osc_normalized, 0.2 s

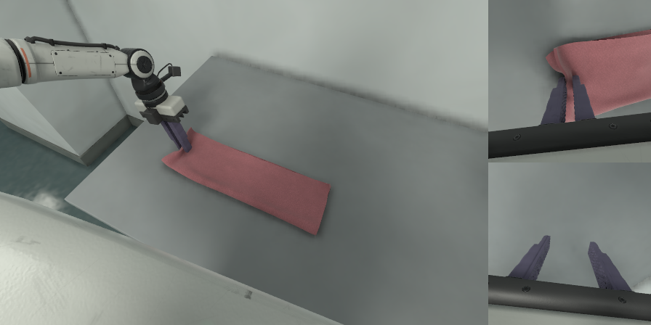R 393 -420 343, 19 -9 -98, 86 49 12, 69. L 500 347 172, -2 -26 -97, -10 -96 26, 12. Base. Head 20 54. Camera 138 25 720, 55 20 -81, 35 -94 0

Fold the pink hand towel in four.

[0.000, 0.000, 0.000, 0.000, 0.000, 0.000, -0.08, 0.003, 0.003, 0.000, -0.005, 0.001, 0.000, 0.91, 0.000, 0.000, 0.000, 0.000, 0.000]
